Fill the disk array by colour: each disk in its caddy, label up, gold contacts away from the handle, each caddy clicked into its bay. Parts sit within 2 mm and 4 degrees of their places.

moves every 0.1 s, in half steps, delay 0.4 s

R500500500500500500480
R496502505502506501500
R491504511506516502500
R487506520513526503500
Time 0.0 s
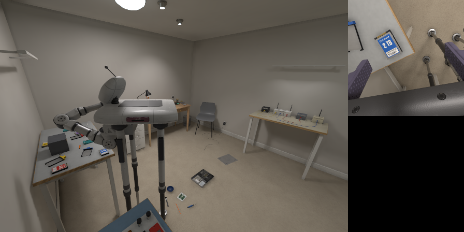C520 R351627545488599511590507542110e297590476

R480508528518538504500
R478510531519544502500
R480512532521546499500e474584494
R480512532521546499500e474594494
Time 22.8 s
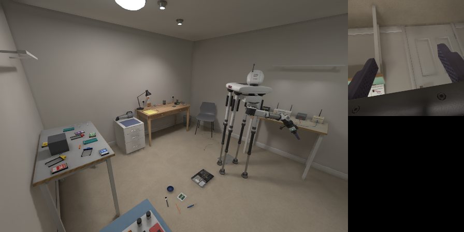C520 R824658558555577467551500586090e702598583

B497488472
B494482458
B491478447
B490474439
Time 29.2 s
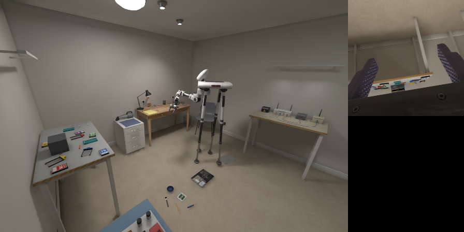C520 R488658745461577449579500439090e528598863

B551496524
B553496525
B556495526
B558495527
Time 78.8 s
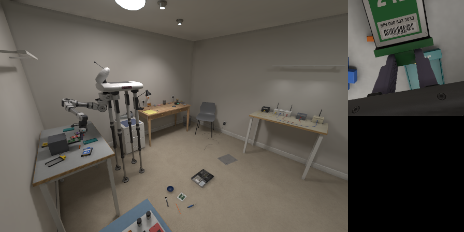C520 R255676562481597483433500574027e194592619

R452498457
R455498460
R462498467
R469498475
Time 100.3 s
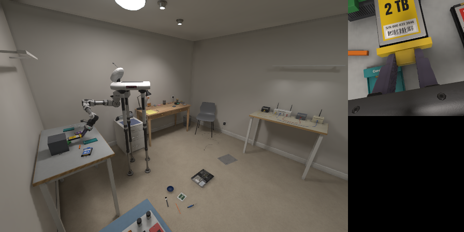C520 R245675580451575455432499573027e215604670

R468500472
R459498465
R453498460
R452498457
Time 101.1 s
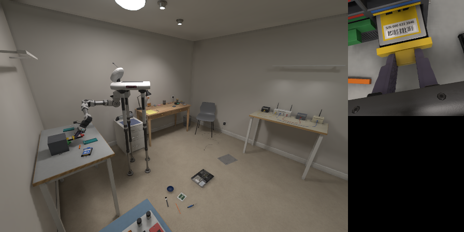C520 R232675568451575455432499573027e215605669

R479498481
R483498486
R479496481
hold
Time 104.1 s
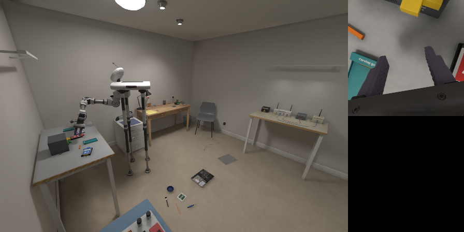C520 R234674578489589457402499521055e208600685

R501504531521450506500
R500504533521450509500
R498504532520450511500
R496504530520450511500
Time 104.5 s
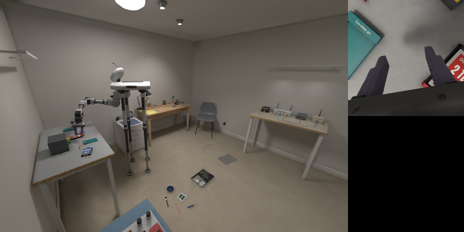C520 R235675585503596471401498484055e207601687

R494506531518452512500
R494506531516452515500
R495506529515450517500
R495506529515450517500
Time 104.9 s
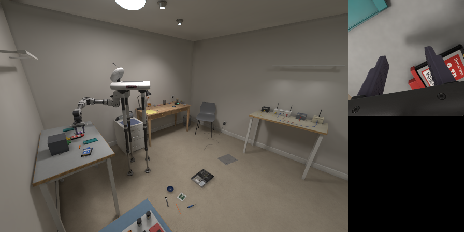C520 R234675592505599488414498449055e208601685

R493506528512452517500
R492504527508452519500
R492506527507450521500
R493506525507450521500
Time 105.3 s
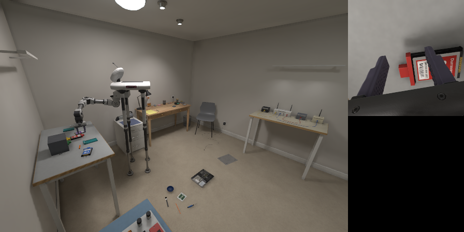C520 R233677598496600501439498421055e209599682

R494506523505452522500
R493506522503452522500
R493506522499452520500
R494506521498452519500
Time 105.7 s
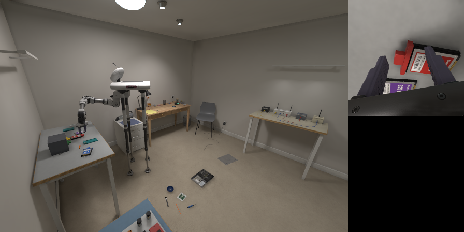C520 R231678604480598504473499404055e210595682

R495506519497452520500e493486528
R495506519494452521500e483506540
R496506518492452519500e481512543
R496506518491454518500
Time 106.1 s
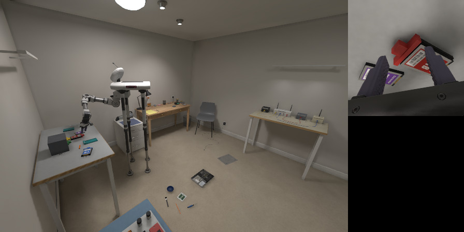C520 R230679609464593496510500401055e210590685

R499506514489456517500
R500504513490462515500
R500502510493472509500
R499502507495482503500
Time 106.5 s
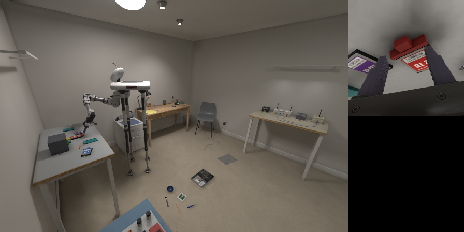C520 R229680614455586477546500411055e207590693

R499502504498492503500
hold
R501500498500500500500
hold
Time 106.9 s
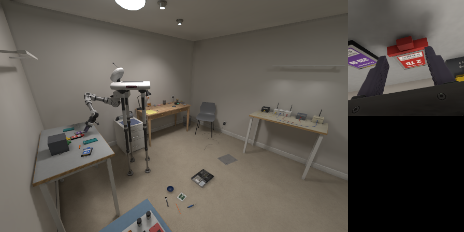C520 R229681617456580458569501428055e206588701

R498502499
R492514494
R487526487
R484532482
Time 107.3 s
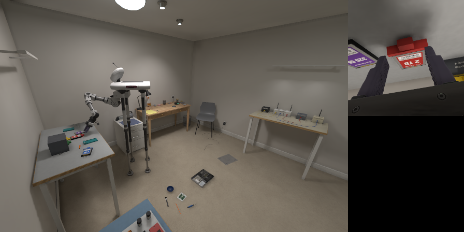C520 R230681617457579456572501431055e205588703

R481534482
R484528485
R490518490
R497508495
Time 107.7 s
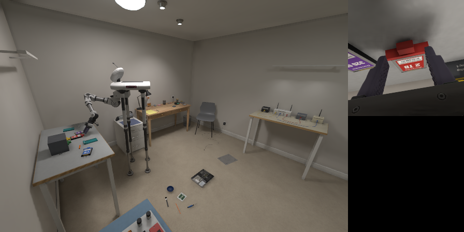C520 R227685615457579456572501431055e205591702

hold
hold
R499500502500500500460
R499500502500500500460
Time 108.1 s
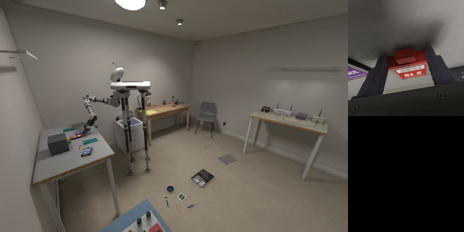C520 R225690612457579456572501431055e204596699

R500500500500500500460
hold
R500500500500500500460
R500500500500500500468
hold
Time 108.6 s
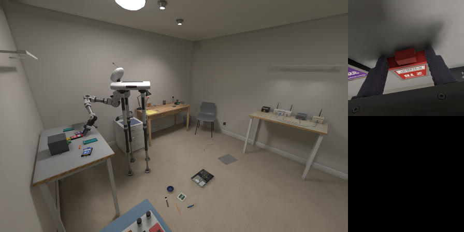C520 R225691612457579456572501431054e204596699

hold
R500496500
R500478500
R504456498500500500500
R528442487
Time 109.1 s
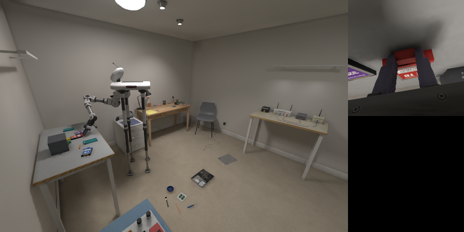C520 R225691612457579456572501431027e204596699

R554440474499502502500e512488469
R575452463e511516447
R589468456500502500500e518522425
R588474447500502500500e530514411
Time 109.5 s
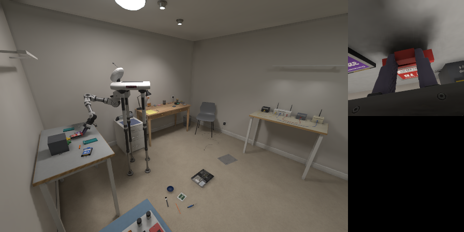C520 R225685612457579457572501430027e205592700

R583474438499504502500e542502406
R573474428e545504411
R560474418497502500500e550504417
R548474410497502500500e547506428
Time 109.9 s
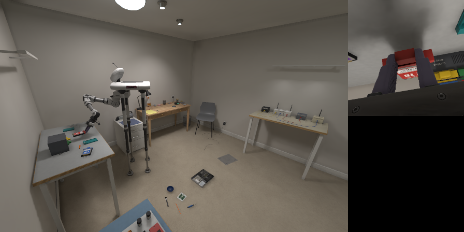C520 R242675603456579458571501429027e208593689

R538474407e551506433
R524478412499502502500
R513482423
R498490445
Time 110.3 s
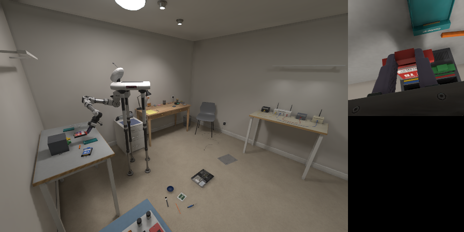C520 R257670586455579458569501427027e218594670

R488496467
R488498486
hold
hold
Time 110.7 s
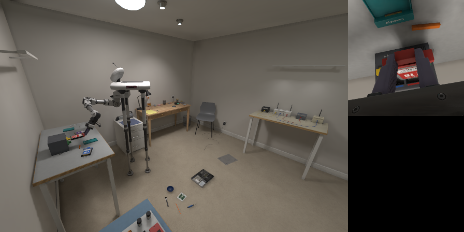C520 R262666568454579459568501426027e228595657

R499498502
R497498500
R492500494498502503500
R489502488
R489502488499502502500
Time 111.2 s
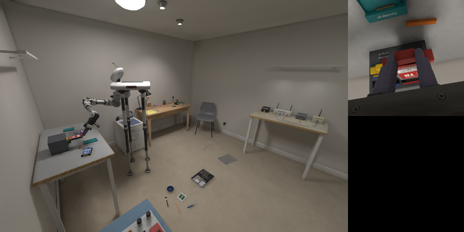C520 R260666565454579458568501427027e229596655

R486500489
R486498489
R484498485
R473498479
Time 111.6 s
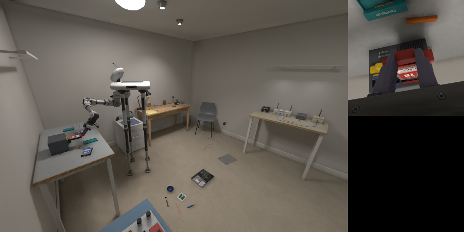C520 R259666564453578458567501426027e229596655

R467498471
R457498464
R453498460
R453498460
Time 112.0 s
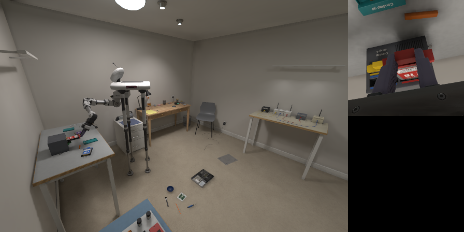C520 R256666561453578458567501426027e229597655

R454498461
R462496467
R470496474
R475498480
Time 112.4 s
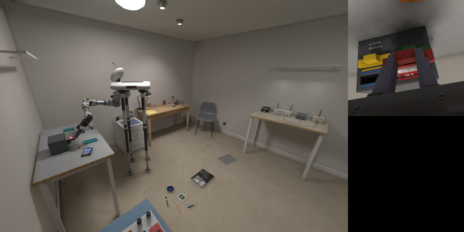C520 R247666554453578459567501426027e229599654

R480498484
R481496485
R475496483
R475496483
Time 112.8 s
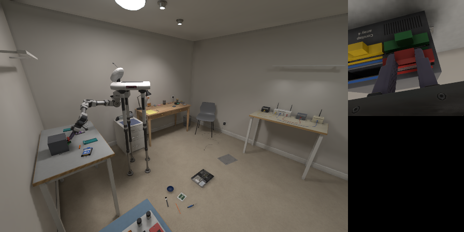C520 R238666546453578459567501426027e231601652

R480496487
R489496494493502505500
R500496503
R502496504
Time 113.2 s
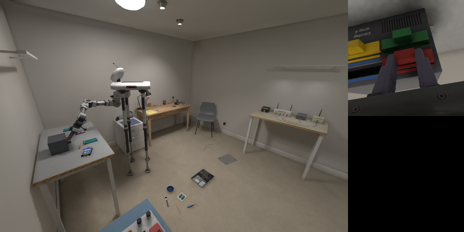C520 R237666545454579460567502426027e232602651

hold
hold
R499498502498502499528
hold
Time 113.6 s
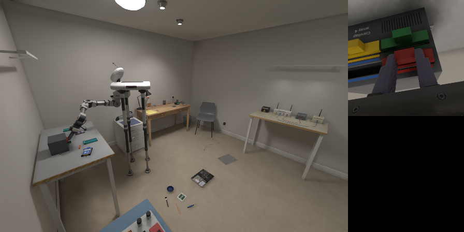C520 R237666545453578459567501426027e231602651

hold
R499498502
hold
R503500502
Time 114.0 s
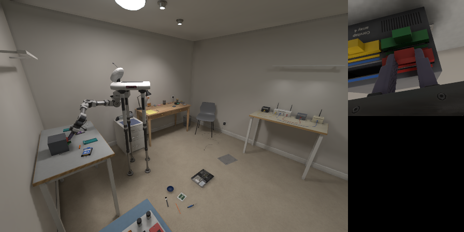C520 R237666545453578458567501426027e231602652

R520496516500500500500
R540494530500496500500
R560502530499478502500
R569512522498460503500
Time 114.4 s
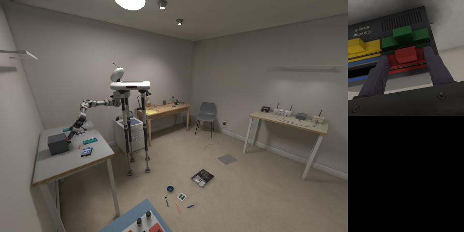C520 R237665545453578458567501426055e231601652

R565520508498452503500
R558526495499448502500
R556528491499446502500
R553528491497446500500
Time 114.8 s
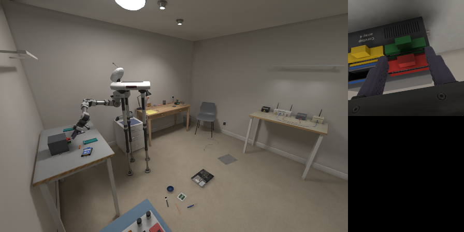C520 R245665550456577454572501431055e229599654

R553526494497444500500
R553526494497444500500
R555526495496446499500
R555526495496448499500
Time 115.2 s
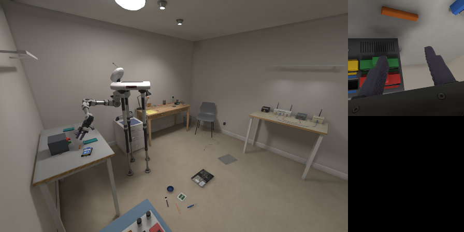C520 R259671550474576440593502463055e225600658

R549524496497452500500
R542520498497458500500
R531516499498468499500
R520510501498480499500
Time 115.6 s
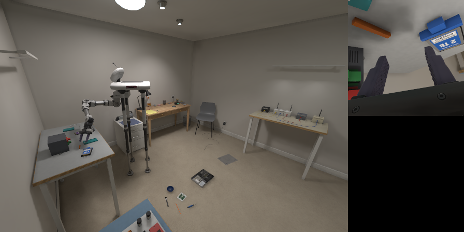C520 R271676549501575433600502504055e222604660

R508504499500490500500
R503502500
hold
hold
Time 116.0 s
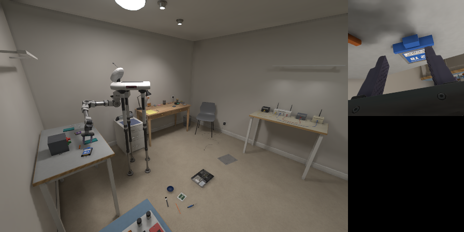C520 R280681549522573436594502534055e223606659

R505512491
R508524481
R513532474
R513534474
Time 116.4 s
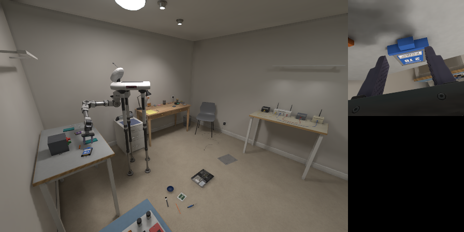C520 R281682549525573437592502539055e223606659

R509526479
R504516485
R503506492
R501502498
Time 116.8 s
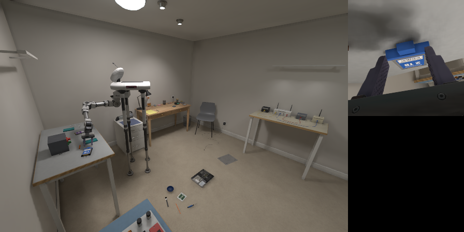C520 R283686545525573437592502538055e226610655

hold
hold
hold
R500500500500498500460
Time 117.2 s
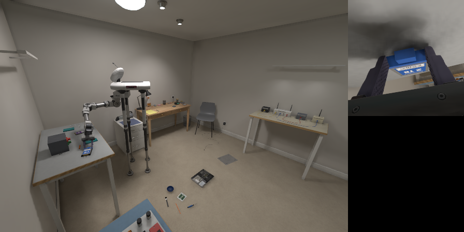C520 R284690542525573437592502539055e229613652

R500500500500498500460
R500500500500500500460
R500500500
R500500500500500500460
R500500500500500500462
hold
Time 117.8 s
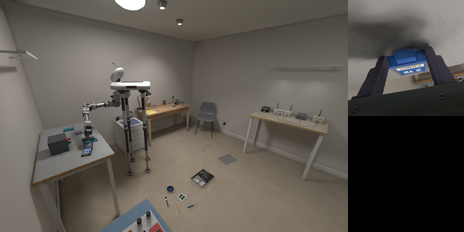C520 R284690542525573437592502539055e229613653

hold
R500496500
R500472500
R498448506498504499500
R490438533498520499500e474462530
R482444562500538500500e463470540
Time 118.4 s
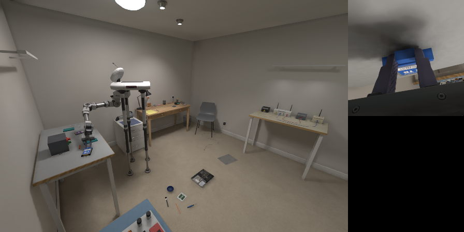C520 R284690542525573437592502539027e229613653

R478454577500550500500
R475464583498554499500
R468474582498554499500
R458474576498556499500
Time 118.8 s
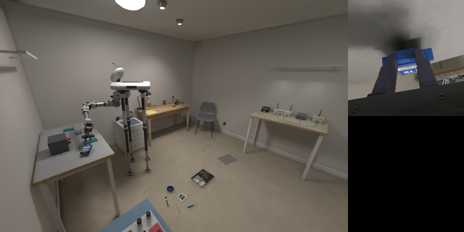C520 R283682545521574436594502533027e226608655

R448476569499556502500
R440478562499556502500
R431478555500556500500
R425480550500554500500
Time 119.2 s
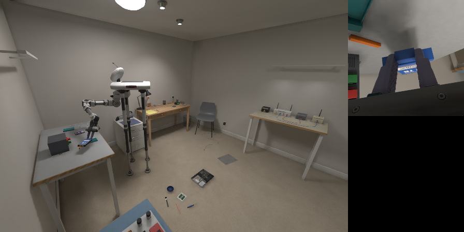C520 R278674562495574433600501495027e219603664

R421482542502552501500
R427486531502546501500
R442490512499530502500e497502508
R457496496499516502500e495508506
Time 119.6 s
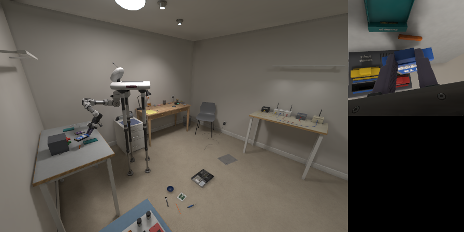C520 R265669576468573440589501454027e217600668

R476500491
hold
hold
R502498501499500502500
